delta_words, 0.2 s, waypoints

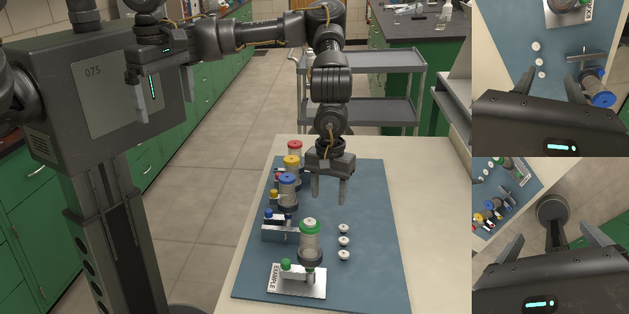R -154 244 701, 0 100 0, -62 0 -78, 110. L 182 553 809, -1 100 1, -83 -1 55, 58. Camera 738, -4 46 89, 100 9 0

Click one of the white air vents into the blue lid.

R right 0 tipaway 0 L right 23 down 40 near 26 tipaway 0
